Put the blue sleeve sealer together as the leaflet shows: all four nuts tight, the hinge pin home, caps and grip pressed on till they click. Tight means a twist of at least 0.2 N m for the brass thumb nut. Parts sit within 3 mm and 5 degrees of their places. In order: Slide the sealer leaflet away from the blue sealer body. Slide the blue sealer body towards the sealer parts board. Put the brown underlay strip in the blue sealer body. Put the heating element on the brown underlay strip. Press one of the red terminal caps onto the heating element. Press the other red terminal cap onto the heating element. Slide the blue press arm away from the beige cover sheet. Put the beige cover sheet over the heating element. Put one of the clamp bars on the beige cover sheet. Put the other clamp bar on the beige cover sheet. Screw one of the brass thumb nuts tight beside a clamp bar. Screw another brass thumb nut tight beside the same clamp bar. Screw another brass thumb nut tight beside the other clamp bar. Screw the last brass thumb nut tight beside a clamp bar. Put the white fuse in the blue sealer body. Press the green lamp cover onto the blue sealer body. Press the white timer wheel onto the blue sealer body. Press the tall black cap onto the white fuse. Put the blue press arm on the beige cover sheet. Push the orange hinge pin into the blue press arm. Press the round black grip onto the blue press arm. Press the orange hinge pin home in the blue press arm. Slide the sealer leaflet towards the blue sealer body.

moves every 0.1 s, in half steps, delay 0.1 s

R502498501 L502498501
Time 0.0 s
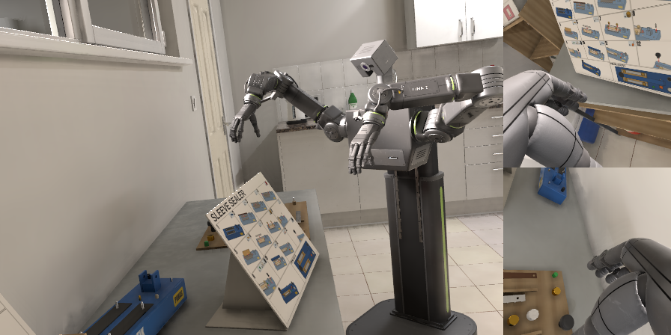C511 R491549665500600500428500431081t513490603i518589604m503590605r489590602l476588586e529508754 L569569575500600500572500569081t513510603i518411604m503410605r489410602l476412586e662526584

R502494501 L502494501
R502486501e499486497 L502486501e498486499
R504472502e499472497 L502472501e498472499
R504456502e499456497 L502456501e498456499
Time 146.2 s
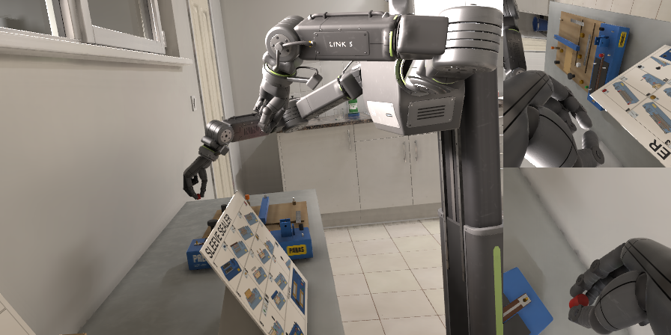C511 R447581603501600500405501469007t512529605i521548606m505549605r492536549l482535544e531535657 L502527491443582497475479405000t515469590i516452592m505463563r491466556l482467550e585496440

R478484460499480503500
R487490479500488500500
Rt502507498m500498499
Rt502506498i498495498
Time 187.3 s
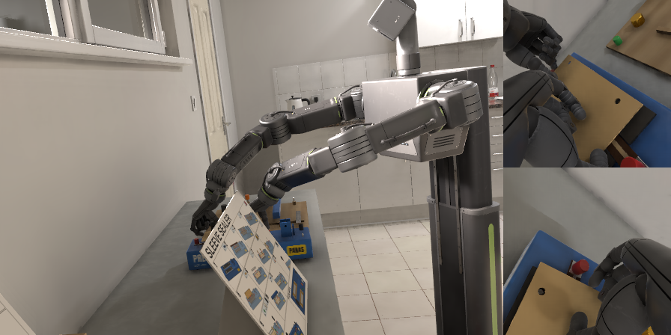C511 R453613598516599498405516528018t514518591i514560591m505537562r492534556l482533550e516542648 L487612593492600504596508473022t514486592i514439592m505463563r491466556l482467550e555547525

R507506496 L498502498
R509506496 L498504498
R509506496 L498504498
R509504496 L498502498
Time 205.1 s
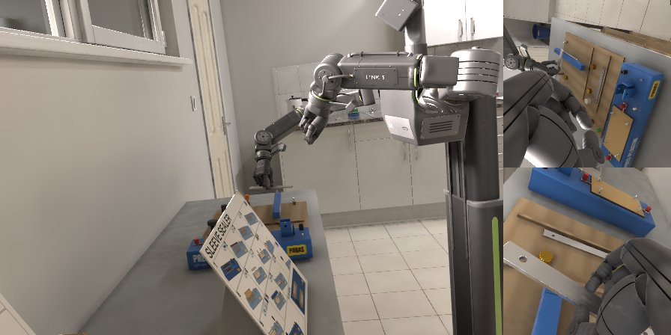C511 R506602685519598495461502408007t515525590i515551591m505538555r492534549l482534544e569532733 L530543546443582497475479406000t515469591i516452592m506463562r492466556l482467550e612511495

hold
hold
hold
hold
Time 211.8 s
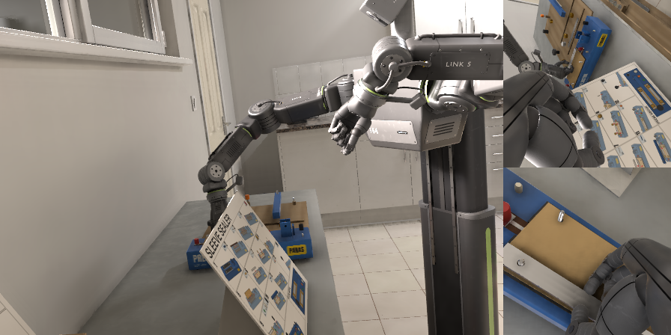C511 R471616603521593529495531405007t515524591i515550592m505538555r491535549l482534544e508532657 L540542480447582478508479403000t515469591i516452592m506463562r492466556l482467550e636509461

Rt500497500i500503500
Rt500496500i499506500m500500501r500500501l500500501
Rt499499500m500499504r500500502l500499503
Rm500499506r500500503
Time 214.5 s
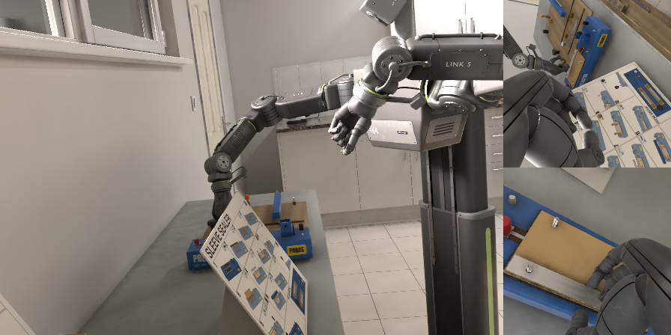C511 R474611608522595523476528407016t514520590i514559592m505537562r491534555l482533550e512528666 L540542481447582478508479403000t515469591i516452592m506463562r492466556l482467550e636509461

R524498535495544509500
R524498535495544509500
R524498535495544507500
R524500537495544507500
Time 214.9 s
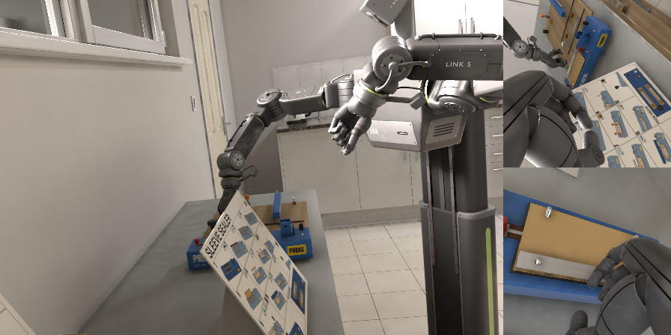C511 R477611614523596514451524416017t514519590i514560592m505537562r491534555l482533550e517525675 L540542481447582478508479403000t515469591i516452592m506463562r492466556l482467550e636510461

R524500535495544507500
R524500535495544509500
R524498535495546509500
R524498535495546509500
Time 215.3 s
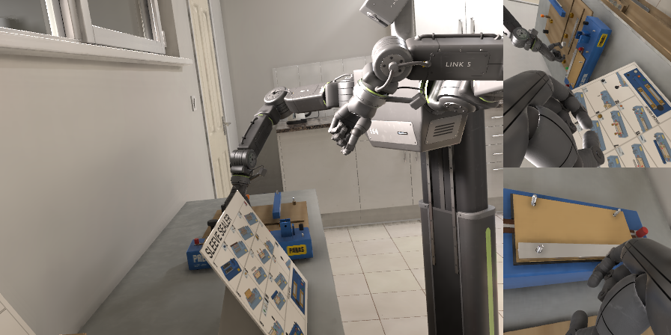C511 R481611619521598505430519431017t514519590i514560592m505537562r491534555l482533550e524524684 L540542481447582478508479403000t515469591i516452592m506463562r492466556l482467550e636510461

R524498535495546507500
R526500535495544507500
R524500535497544506500
R524498535497544508500
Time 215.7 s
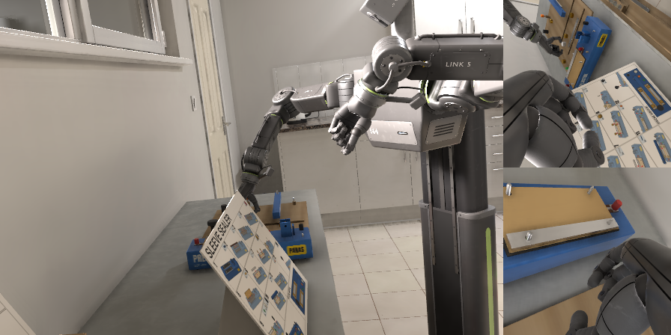C511 R485611625517599497413513453017t514519590i514560592m505537562r491534555l482533550e532525691 L540542481447582478508479403000t515469591i516452592m506463562r492466556l482467550e636510461

R524498535495546509500
R524498535495546509500
R524500533495546509500
R524502533495544509500
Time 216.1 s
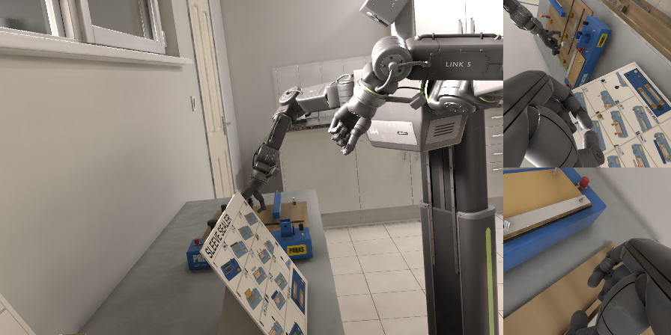C511 R489611631510599491403508478017t514519590i514560592m505537562r491534555l482533550e539526696 L540542481447582478508479403000t515469591i516452592m506463562r492466556l482467550e635510461

R524508533495544507500
R522526530497538506500
R517546524496532504500
R512556515498520504500
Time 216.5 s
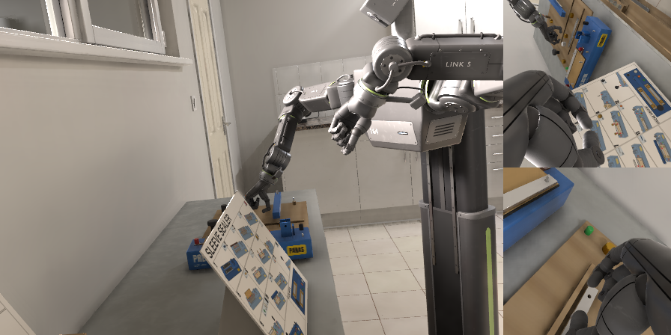C511 R492613637503599487400503502017t514519590i514560592m505537562r491534555l482533550e542526698 L540542481447582478508479403000t515469591i516452592m506463562r492466556l482467550e635510461

R507552507
R504532502
hold
hold
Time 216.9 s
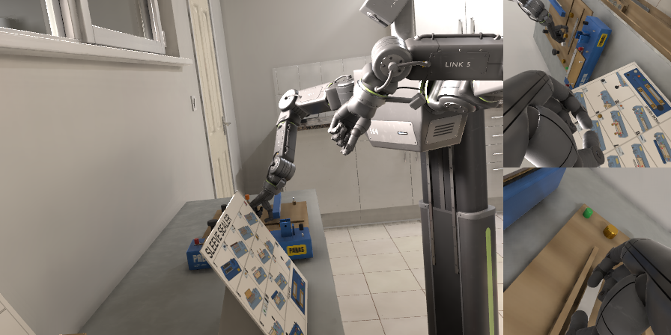C511 R493621638501599486400502509017t514519590i514560592m505537562r491534555l482533550e538528695 L540542481447582478508479403000t515469591i516452592m506463562r492466556l482467550e635510461

hold
hold
R500512504
R501524506
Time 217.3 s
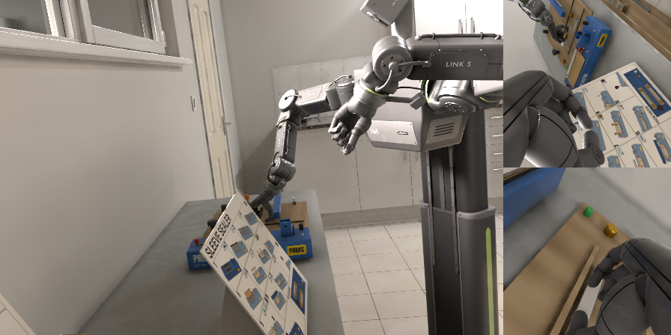C511 R493621638501599486400502509017t514519590i514560592m505537562r491534555l482533550e538528695 L540542481447582478508479403000t515469591i516452592m506463562r492466556l482467550e635510461

R503540508
R505544506
R505540506
R502528504
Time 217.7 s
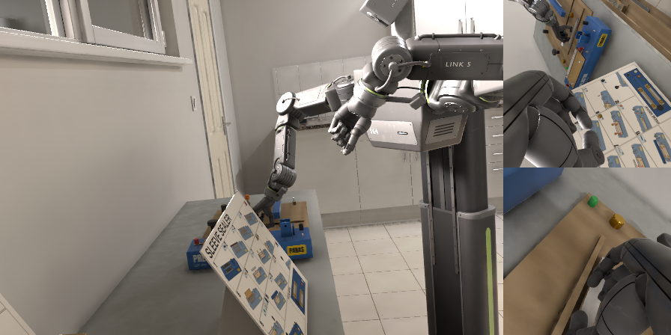C511 R493628639501599486400502509017t514519590i514560592m505537562r491534555l482533550e535530693 L540542481447582478508479403000t515469591i516452592m506463562r492466556l482467550e635510461

hold
R502504500
hold
Ri499500501
hold
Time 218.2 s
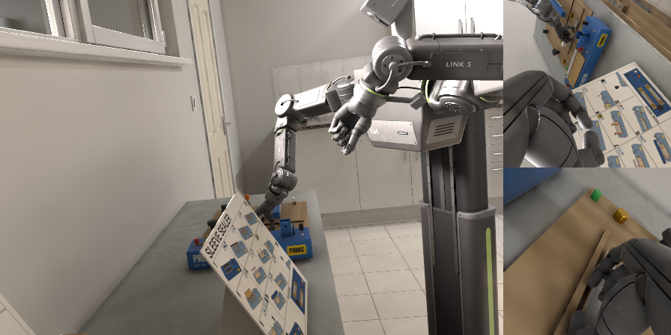C511 R493630639500599486400502509016t514519590i514560591m505537562r491534555l482533550e534532692 L540542481447582478508479403000t515469591i516452592m506463562r492466556l482467550e635510461

hold
R502502502
R502502504
hold
R503502506
R503502506
R503498508
R503500508
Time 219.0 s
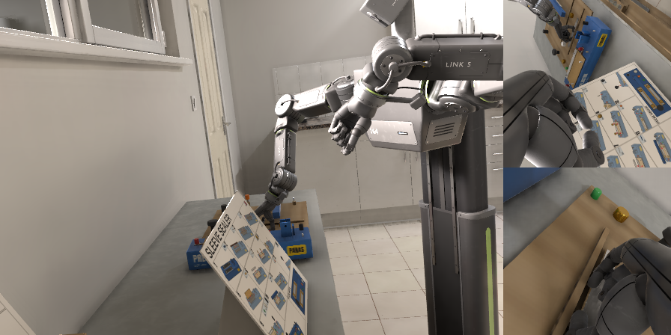C511 R493631640501599486400502509016t514519590i514560592m505537562r491534555l482533550e534532692 L540542481447582478508479403000t515469591i516452592m506463562r492466556l482467550e635510461

R503500510
R501500512
R502500514
R504500514
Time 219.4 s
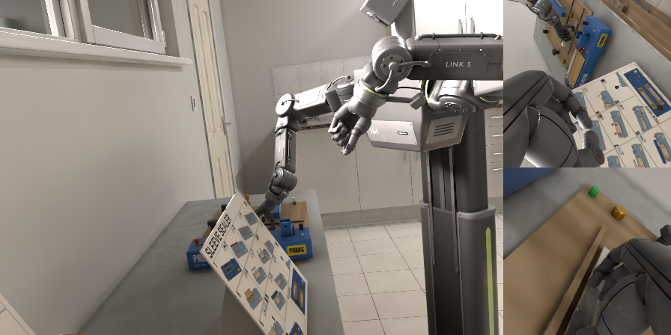C511 R493631641501599486400502509016t514519590i514559592m505537562r491534555l482533550e535532693 L540542480447582478508479403000t515469591i516452592m506463562r492466556l482467550e635510461

R504500514
R504500514
R502500514
R501500512
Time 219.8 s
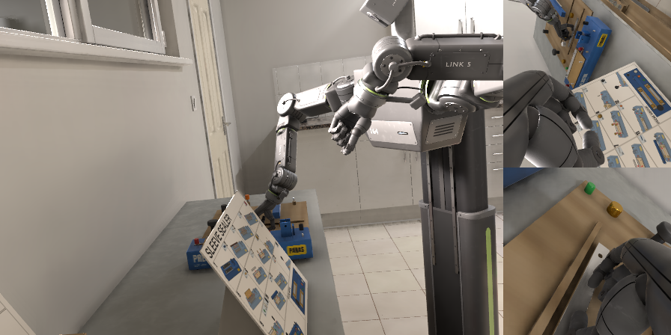C511 R494631643501599486400502509016t514519590i514559592m505537562r491534555l482533550e536531694 L540542481447582478508479403000t515469591i516452592m506463562r492466556l482467550e635510461

R503502510
Ri500501499
hold
Ri500501500
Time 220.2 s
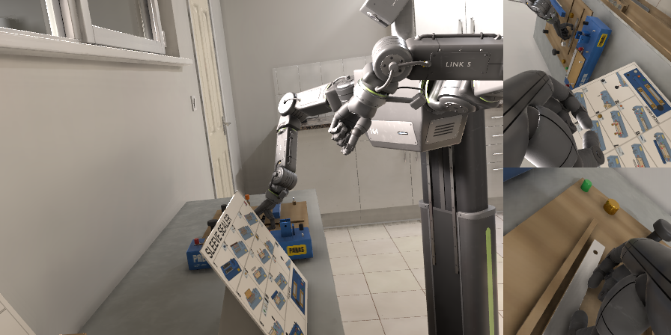C511 R494631645501599486400502509016t514519590i514559591m505537562r491534555l482533550e537531694 L540542481447582478508479403000t515469591i516452592m506463562r492466556l482467550e635510461

hold
R500498500
Ri500501501
hold
R502498500
R502490500
R502478498502500502500
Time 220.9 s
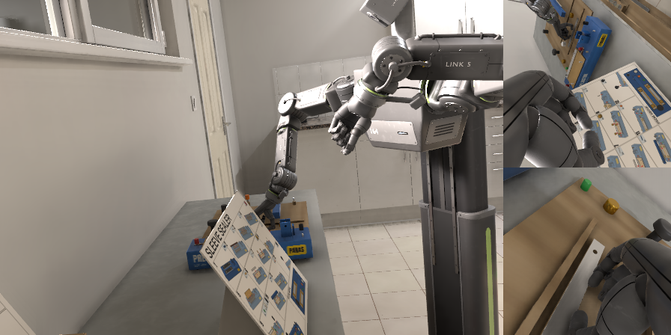C511 R494631645501599486400502509017t514519590i514560591m505537562r491534555l482533550e537531694 L540542481447582478508479403000t515469591i516452592m506463562r492466556l482467550e635510461

R503470490509500505500i500499500
R504466481513500511500
R503468475518500514500
R501472476518502514500
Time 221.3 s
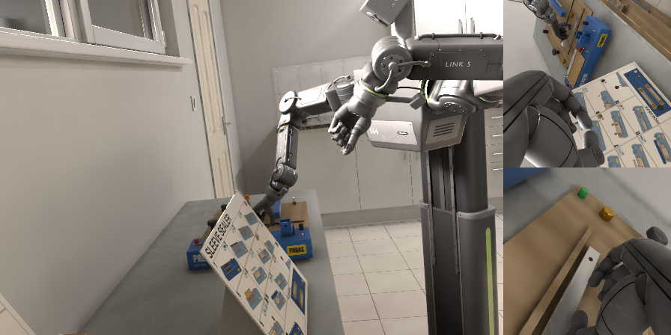C511 R494627644498599490400499509017t514519590i514560591m505537562r491534555l482533550e538530695 L540542481447582478508479403000t515469591i516452592m506463562r492466556l482467550e635510461

R502478480516502512500
R500484486511502509500
R501490492507500505500
hold
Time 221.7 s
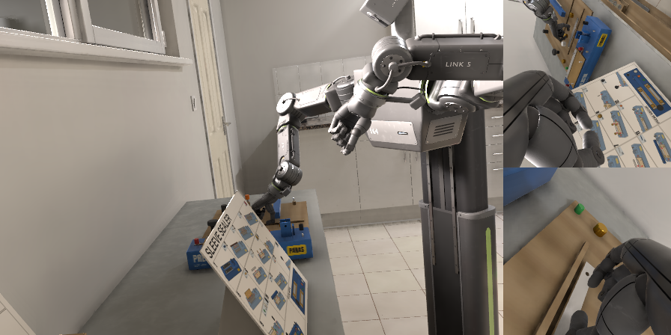C511 R494623640491600499401491509016t514519590i514560591m505537562r491534555l482533550e535531693 L540542480447582478508479403000t515469591i516452592m506463562r492466556l482467550e635510461

hold
hold
Ri500501500
Rt511506503i500506502m500500505r500500501
Rt531521500i500526507m499509527r500500514l500499505
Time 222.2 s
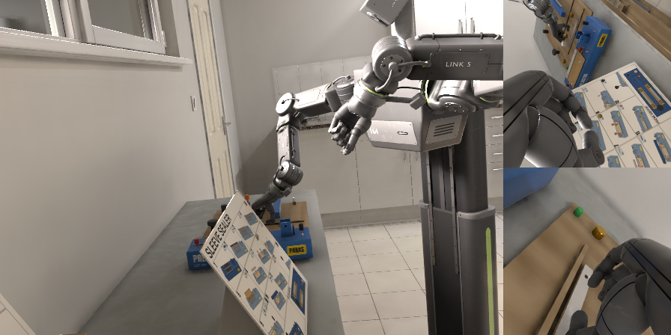C511 R493622640490599501401490509017t514519590i514560591m505537562r491534555l482533550e535531693 L540542481447582478508479403000t515469591i516452592m506463562r492466556l482467550e635510461

Rt540537491i502547500m498544543r497522541l497507525
Rt532549478i506548491m498582526r494565539l489535537
Rt507551471i507532486m500583497r494583515l484562522
Rt492537477i506513491m500554480r497566491l485562499
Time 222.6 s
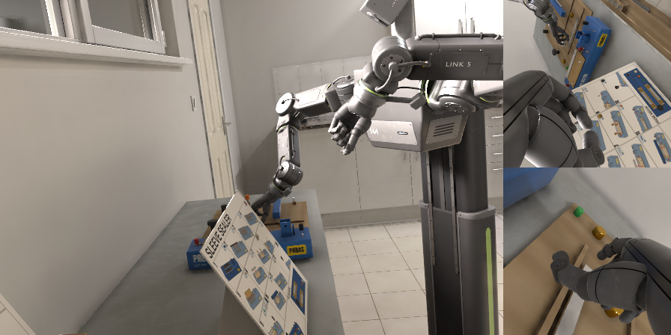C511 R493622640490599501401490509029t559559580i517609591m503594606r487570601l476548584e535531693 L540542481447582478508479403000t515469591i516452592m506463562r492466556l482467550e635510461

Rt490518488i503505496m501511493l494532491
Rt497501501i499493507m500494504r500509492l499511492
Rt497488509i493471519m499460517r500484510l501496503
Rt490476512i493443522m500427499r503441511l505471510
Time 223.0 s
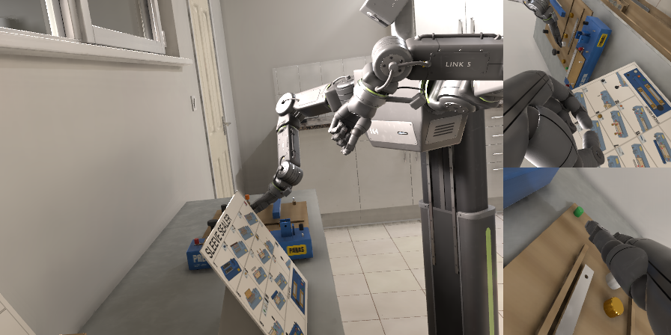C511 R493622640490599501401490509019t551584564i520613589m504619595r486618586l466596578e535531693 L540542481447582478508479403000t515469591i516452592m506463562r492466556l482467550e635510461

Rt479466507i496433512m501426473r506419484l513442495
Rt472464497i499453502m502450460r506435461l514443472
Rt479473494i501473496r504471459l506464466
Rt486483495i500491498m501496489r501495479l504490477
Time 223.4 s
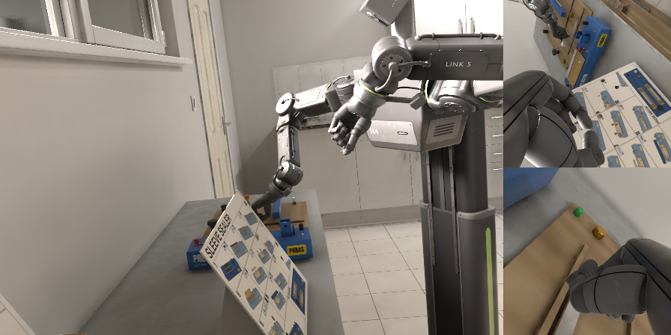C511 R494622640490599501401490509000t528549572i514545606m505538571r491535569l477535567e535531693 L540542481447582478508479403000t515469591i516452592m506463562r492466556l482467550e635510461

Rm501499495l503500493
R502502500r500500497l501500496
R504514502t498500498i500499500m500500497l501501497
R504526504
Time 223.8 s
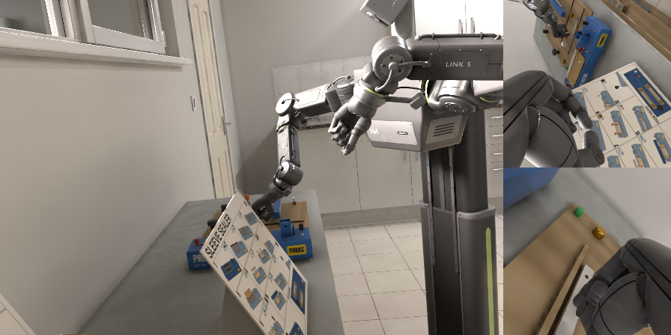C511 R494623640490599501401490509000t518537568i514541605m506536563r492533556l481532552e535531693 L540542481447582478508479403000t515469591i516452592m506463562r492466556l482467550e635510461

R504530504
R502526502
hold
R502506500
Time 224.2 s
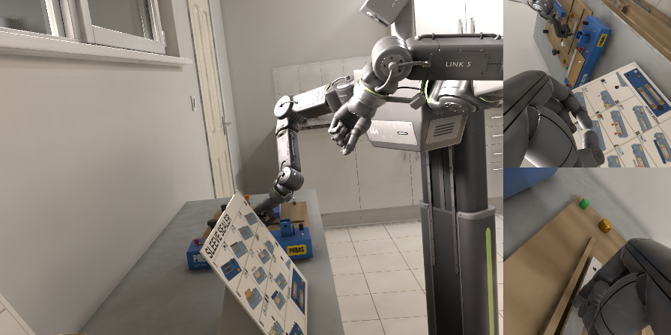C511 R494627640490599501401490509000t517538567i515540604m505536562r492533556l481533551e533533691 L540542481447582478508479403000t515469591i516452592m506463562r492466556l482467550e635510461

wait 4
R502500502i500501500
hold
R502500504
R502500504
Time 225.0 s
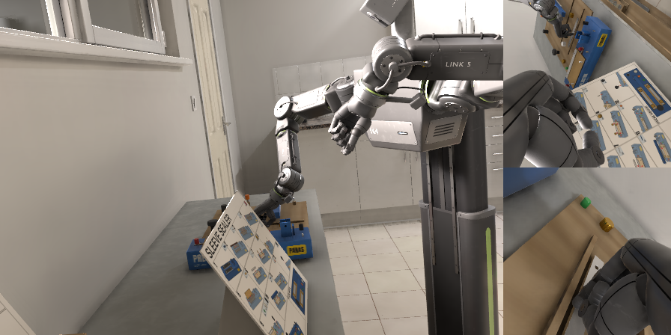C511 R494628640490599501401490509000t517537567i515539604m505536562r492533556l481533551e533533691 L540542481447582478508479403000t515469591i516452592m506463562r492466556l482467550e635510461

R501500506i500501500
R501502508
R501500510
R503502510i499504501
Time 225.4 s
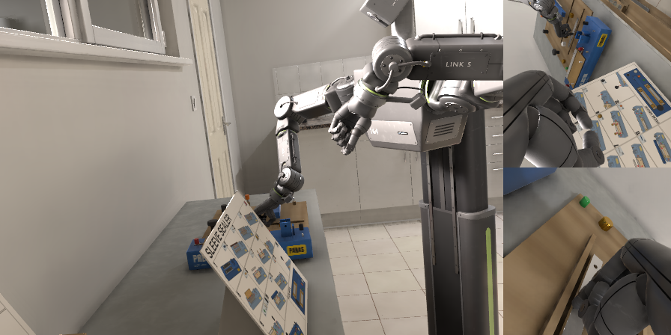C511 R494628641490599501401490509000t517537567i515538604m505536562r492533556l481533551e533533691 L540542480447582478508479403000t515469591i516452592m506463562r492466556l482467550e635510461

R503502512
R504502514
R502500514i499503501
R502500516
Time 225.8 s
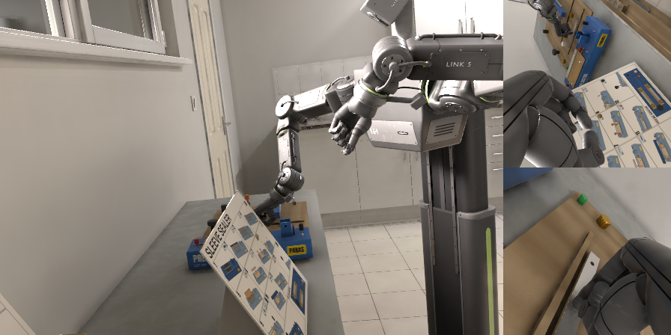C511 R494628643490599501401490509000t517537567i515538604m505536562r492533556l481533551e534533692 L541542480447582478508479403000t515469591i516452592m506463562r492466556l482467550e635510461

R502502514i499504501
R502502514i499504501
R503502512i499504501
R503500512i499505501
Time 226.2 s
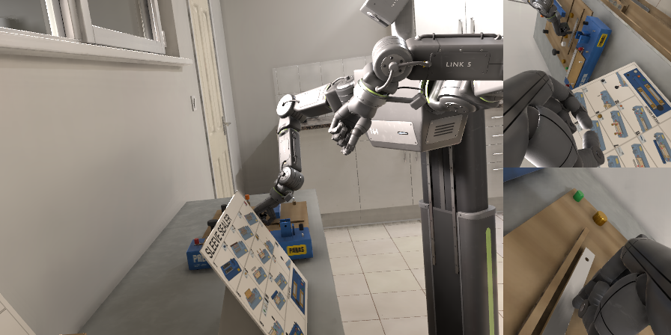C511 R494628645490599501401490509000t517537567i515539604m505536562r492533556l481533551e535532693 L540542480447582478508479403000t515469591i516452592m506463562r492466556l482467550e635510461

hold
R501500506
Ri500502501
hold
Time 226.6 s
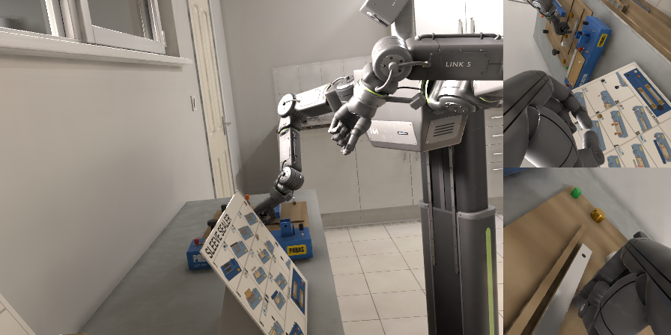C511 R495628646490599501401490509000t517537567i514540605m505536562r492533556l481533551e536532694 L540542481447582478508479403000t515469591i516452592m506463562r492466556l482467550e635510461

Ri500501500
Ri500499500
R502498500
R502486500500496500500i500499500
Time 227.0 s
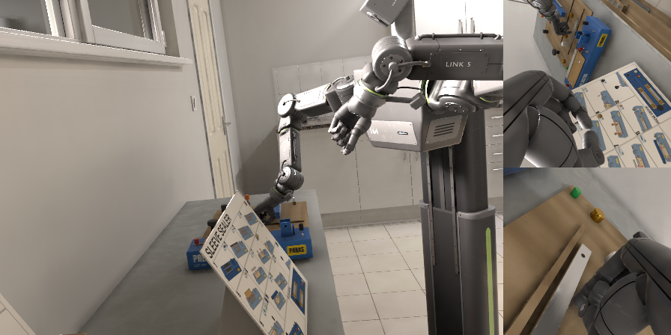C511 R494628646490599501401490509000t517537567i514541605m505536562r492533556l481533551e536532694 L540542481447582478508479403000t515469591i516452592m506463562r492466556l482467550e635510461

R502476500502492498500
R500476498501484494500
R500486496503474490500
R497494494502464486500
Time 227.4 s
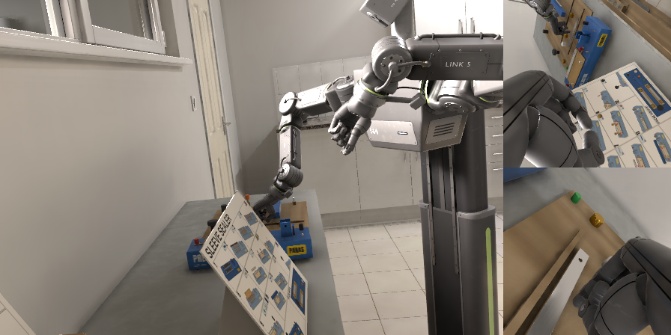C511 R494625646491600501401491505000t517537567i514540605m505536562r492533556l481533551e538530696 L540542481447582478508479403000t515469591i516452592m506463562r492466556l482467550e635510461

R497498494504458483500
R497498494504456481500
R497498494504456481500
R497498492504456481500
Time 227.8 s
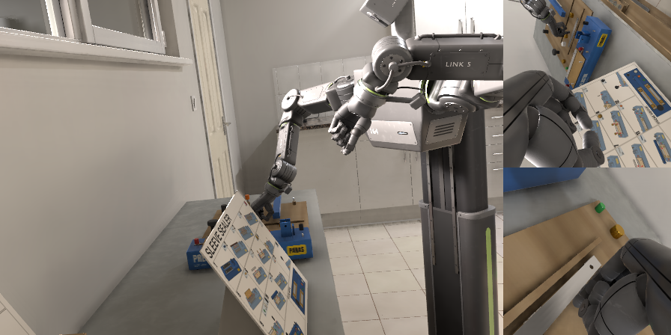C511 R494625645500600503402501482000t517537567i515540605m505536562r492533556l481533551e541528697 L540542481447582478508479403000t515469591i516452592m506463562r492466556l482467550e635510461

R497498492504456481500
R497498492504456481500
R497498492504456481500
R497498492504456481500
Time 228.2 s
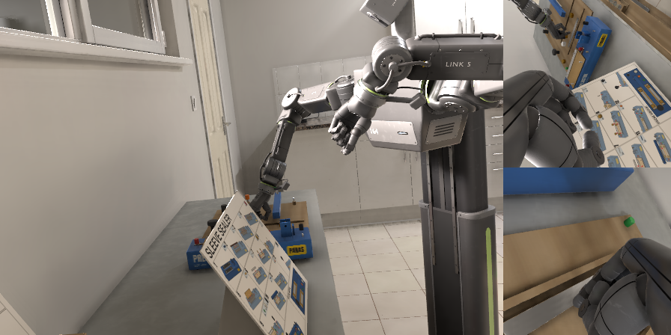C511 R494625644511599507411513457000t517537567i515540605m505536562r492533556l481533551e541527697 L540542481447582478508479403000t515469591i516452592m506463562r492466556l482467550e635510461

R497498492504456481500
R497498492504456481500
R499498490504456481500
R499498490504456481500e467498478
